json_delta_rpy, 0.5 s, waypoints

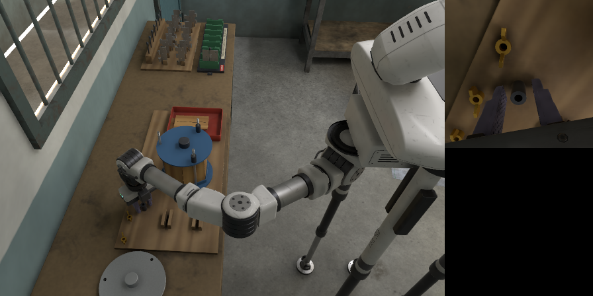R 851 11 852, 0 0 -100, -75 -66 0, 34. Camera 585 653 1829, 0 -68 -73, -100 -2 1

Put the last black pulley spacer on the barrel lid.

{"arm": {"position": {"x": -0.1, "y": 0.2, "z": 0.1}, "rotation": {"roll": 0.0, "pitch": -0.1, "yaw": 0.0}, "grip": 0.00}}
